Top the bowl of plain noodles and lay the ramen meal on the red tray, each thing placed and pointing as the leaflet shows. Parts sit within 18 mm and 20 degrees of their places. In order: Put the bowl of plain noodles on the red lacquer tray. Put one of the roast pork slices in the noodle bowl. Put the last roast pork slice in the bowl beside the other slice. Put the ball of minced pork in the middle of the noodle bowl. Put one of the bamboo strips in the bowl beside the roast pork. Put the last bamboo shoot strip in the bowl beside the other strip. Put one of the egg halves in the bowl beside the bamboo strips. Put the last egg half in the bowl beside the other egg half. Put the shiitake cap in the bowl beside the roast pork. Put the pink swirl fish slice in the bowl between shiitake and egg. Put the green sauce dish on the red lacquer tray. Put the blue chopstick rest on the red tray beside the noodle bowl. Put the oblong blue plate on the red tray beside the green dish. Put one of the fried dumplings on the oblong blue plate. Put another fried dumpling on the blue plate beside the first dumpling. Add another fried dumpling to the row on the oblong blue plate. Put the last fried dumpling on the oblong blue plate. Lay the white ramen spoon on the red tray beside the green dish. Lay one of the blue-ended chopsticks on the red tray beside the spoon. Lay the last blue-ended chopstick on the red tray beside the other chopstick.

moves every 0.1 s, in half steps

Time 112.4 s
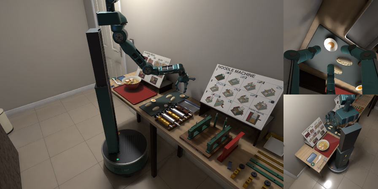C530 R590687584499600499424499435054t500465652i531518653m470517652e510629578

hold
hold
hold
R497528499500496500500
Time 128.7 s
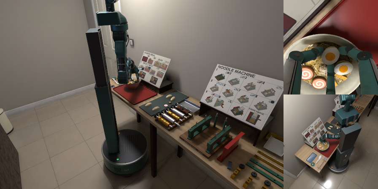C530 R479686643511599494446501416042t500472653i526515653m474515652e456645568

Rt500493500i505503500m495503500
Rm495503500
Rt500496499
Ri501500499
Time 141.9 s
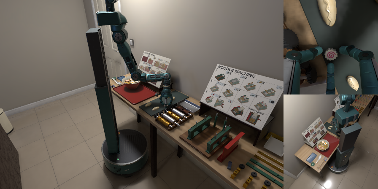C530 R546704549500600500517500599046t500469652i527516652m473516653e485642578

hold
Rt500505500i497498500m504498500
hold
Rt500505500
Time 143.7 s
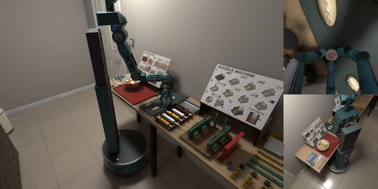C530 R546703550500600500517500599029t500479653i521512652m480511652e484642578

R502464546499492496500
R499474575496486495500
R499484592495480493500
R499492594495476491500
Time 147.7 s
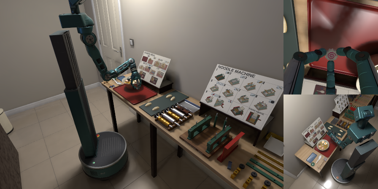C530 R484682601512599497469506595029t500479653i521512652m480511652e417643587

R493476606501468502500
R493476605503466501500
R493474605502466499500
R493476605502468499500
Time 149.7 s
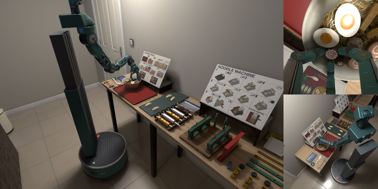C530 R481687652512599504428506569038t500474653i525514652m477513653e422635609

hold
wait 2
R494472502500498500500m499500500
R487442507500492500500t500497500i502501500m498501500
R466432523500476500500t500495499i504502500m496503499
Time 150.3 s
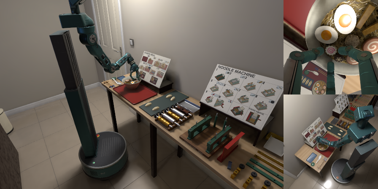C530 R479681653512599504426506567039t500473653i525515652m476514653e422635609

R443442542499462503500t500498499i501501500m498501499
R424468555497450503500t500494500i505503500m494503500
R417492564497442503500t500497500i503502500m497502500
R413508567497436503500t500492500i507504500m493504500
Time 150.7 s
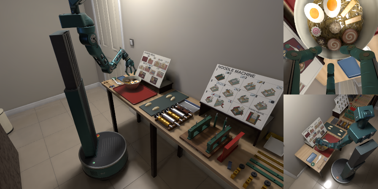C530 R465673664508599506407505537050t500467653i530517652m472516652e415636610

R416512568497430503500t500490500i509505500m490506500
R415514566497426503500t500491500i507504500
R415514566497426503500
R413514567497424503500m498501500
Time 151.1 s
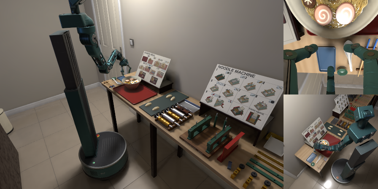C530 R448676676503600506400504491069t500457652i537521652m463521652e408637611

R414512569496424501500
R414512569496426501500
R414514569496428501500
R414514569498432501500
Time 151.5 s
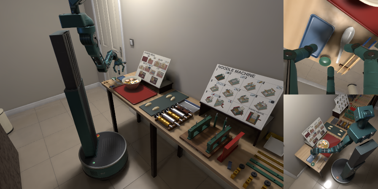C530 R430679691500600502420502440070t500457652i538522652m462522652e404635616

R417516566500436500500
R422526562500446500500
R432538554498456501500
R455544535500468500500
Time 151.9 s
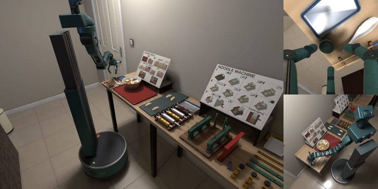C530 R411685706500600500457500410070t500457652i538522652m462522652e399631624

R477542519500478500500
R494528506
hold
R501502497
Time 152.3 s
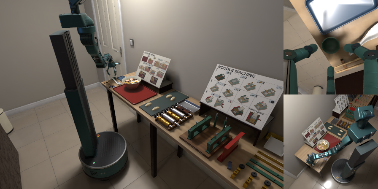C530 R407691708501600499466500406070t500457652i538522652m462522652e399629626

hold
R500504500
R502526499
R502548499
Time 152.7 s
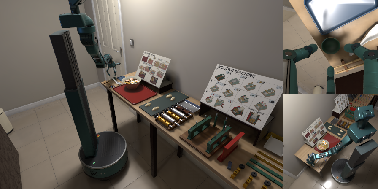C530 R408693708500600500466500406070t500457652i538522652m462522652e399629626

R502558499
R503554501
R502542499
R499528498
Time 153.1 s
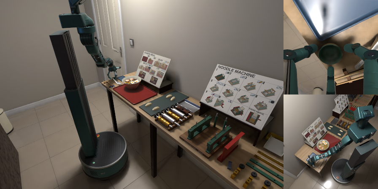C530 R408704708500600499466499406070t500457652i538522652m462522652e399627628

R499514498
R500504500
hold
Rt500503500i498499500m502499500
Rt500505500i496498500m504498500
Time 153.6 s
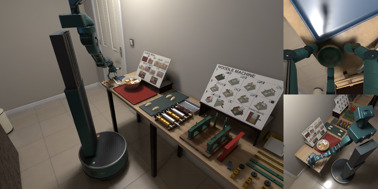C530 R408706708500600500466500406070t500457652i537522652m462522652e399627629

Rt500505500
Rt500505500i496498500m504498500
Rt500505500i496498500m504498500
Rt500505500i496498500m504498500
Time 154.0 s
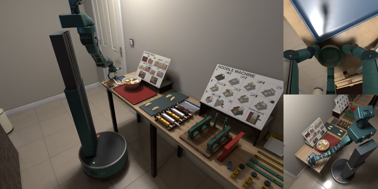C530 R408706708500600500466500406060t500463652i534519652m466519652e399627629

Rt500505500i496498500m504498500
Rt500505500i496498500m504498500
Rt500501500i499499500m501499500
Rt500504498i495497498m505497498
Rt500508497i490494497m510495497
Rt500510497i488493496m511494496
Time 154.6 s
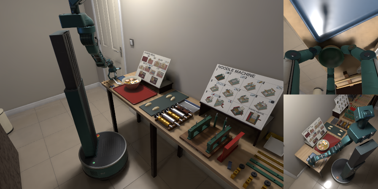C530 R408706708500600500466500406052t500467652i530517652m470517652e399627629

hold
Rt500508498
hold
hold
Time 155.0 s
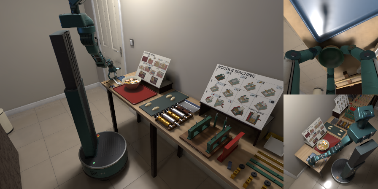C530 R408706708500600500466500406051t500467652i530517652m470517652e399627629

R500474500500502500500
R501446497500508500500
R514428480500526500500
R531424457500542500500
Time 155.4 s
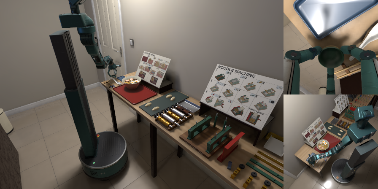C530 R409696707500600500458500409051t500468652i530517652m470517652e399630625

R546432439500556500500
R554444430498564501500
R558450424498570501500
R560454423498574501500
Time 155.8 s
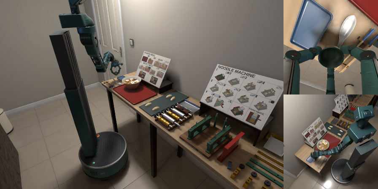C530 R421682690500600501418501442051t500468652i530517652m470517652e400636616

R559458422497576499500
R560460419497576499500
R562466418498572501500
R562470418498566501500
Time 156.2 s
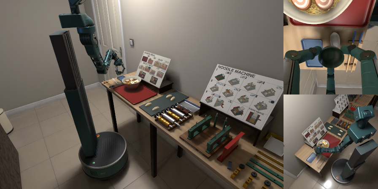C530 R434674673500600502400500492051t500467652i530517652m470517652e404638611

R563476416496558499500
R565482415496550499500
R565488413497532499500
R565492413497514499500
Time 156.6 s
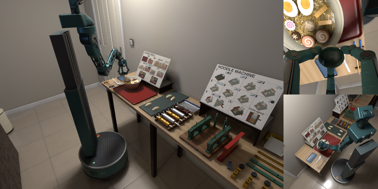C530 R447670655500600501402500522051t500468652i530517652m470517652e408640604

R565498413
R565504413
R563510414500500500500
R563514416
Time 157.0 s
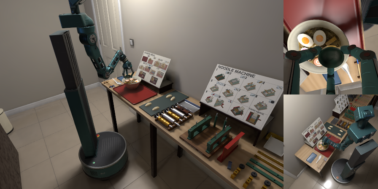C530 R459671639500600500403500523051t500468652i530517652m470517652e410643594

R562518416
R562520416
R562522416
R562524416
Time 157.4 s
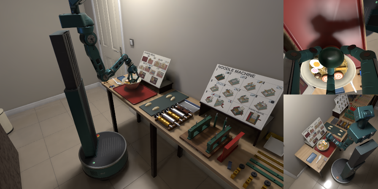C530 R475676619499600501403499523051t500468652i530517652m470517652e410644586

R562524416
R562524416
R560530419
R557538422
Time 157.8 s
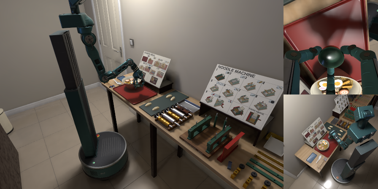C530 R488682601499600501403499523051t500468652i530517652m470517652e412645582

R548556432
R538572446
R525578468
R512574485
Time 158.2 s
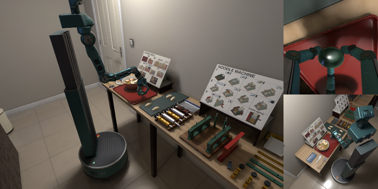C530 R495697591499600501403499523051t500467652i530517652m470517652e414644579

R505558496
R500538500t500506498i492496498m508495498
R501518502t500502499i497498499m503498499
Rt500499500i501500500m499500500
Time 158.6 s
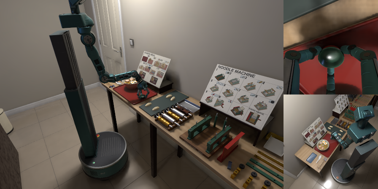C530 R495704591500600500403500523052t500467652i530517652m470518652e414644579

Rt500499500i501501500m499501500
Rt500498500i502501500m499501500
Rt500498500i502501500m498501500
Rt500494500i504502500m496502500
Rm496502500
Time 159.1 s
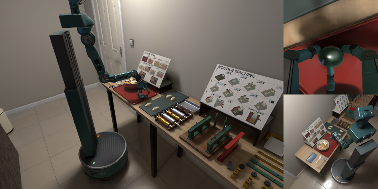C530 R495704591500600500403500523057t500464652i532519652m468519652e414644579

hold
Rm499500500
hold
hold
R500474500
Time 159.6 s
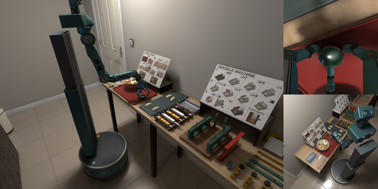C530 R495704591500600500403500523065t500460652i535520652m465520652e414644579

R499444503t500503500i498499500m502499500
R493420515501498502500t500502500i497498500m503499500
R485412529499494504500t500506499i492496499m507496499
R477416549499492504500t500504500i497498500m503498500
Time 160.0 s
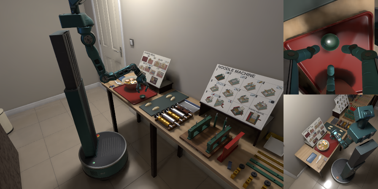C530 R493689594499600500402499521058t500462652i532519652m467519652e414644580

R467432567502492506500t500504500i496498500m503498500
R459454582502492506500t500504501i497498501m503498501
R456470590500492506500t500504500
R454478593501492508500t500505500i496498500m504498500
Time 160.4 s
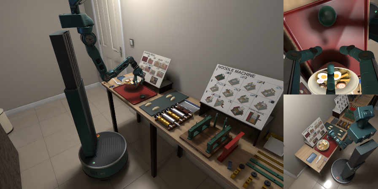C530 R485678610496600501401496515048t500468653i528516653m471517652e415644584

R455478595501492508500t500501500i498499500m501499500
R454480593503490508500t500505499i494496498m505497498
R453480593503490508500t500501500i499499500m502499500
R453482593501490508500t500502499i497498499m503498499
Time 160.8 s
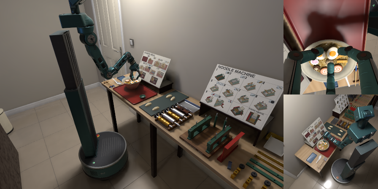C530 R474673633491600501401491508039t500472652i524514652m475514652e417642592

R454480593501490508500t500499501i501501501m500500501
R454480593501492508500
R454480593503492508500
R454480593503492508500
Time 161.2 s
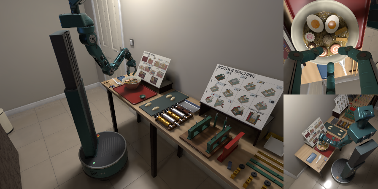C530 R465669650486599500401486502041t500471653i524514653m475514652e419638603

R454480591502492506500
R453480589499494504500
R456480586499494504500
R466484572501496504500
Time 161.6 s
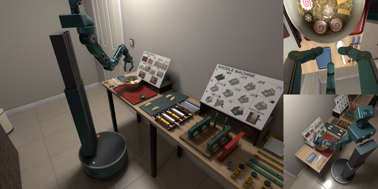C530 R454665671482598499402482496041t500471653i524514653m475514652e419632616

R475488554
R485494529503498501500
hold
hold
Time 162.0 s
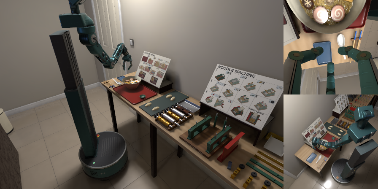C530 R451664677481598500402481495041t500471653i524514653m475514652e419629621

hold
hold
hold
B500500498
B501500493
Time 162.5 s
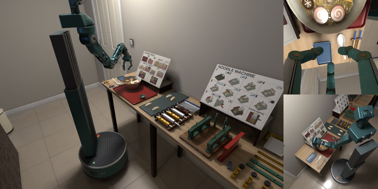C530 R452664677481598500402481495041t500471653i524514653m475514652e419629621

B503500485
B504500476
R504500499 B505500468
B506500461
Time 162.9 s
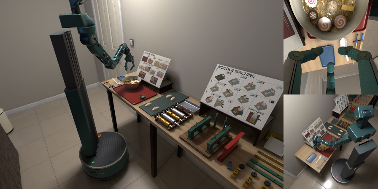C530 R460664672481598501402481502041t500471653i524514653m475514652e423629618

B507500454
B508500448
B509499442
R501500497 B510499435
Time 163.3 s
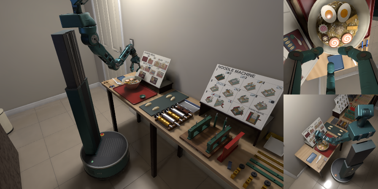C530 R475664661482598503403481514041t500471653i524514653m475514652e433629611

B511499430
R501500497 B512499427
B513499424
B513499421
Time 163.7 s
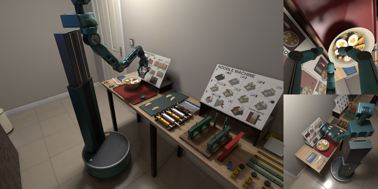C530 R499664634483598508409481537041t500471653i524514653m475514652e445629598

R499500498500502500500 B513499418
B513499416
B513499415
B513499416
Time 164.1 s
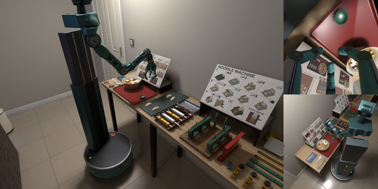C530 R514664607485598511420481557041t500471653i524514653m475514652e455629580

R500498500 B513499417
B513499419
B513499420
B512499424
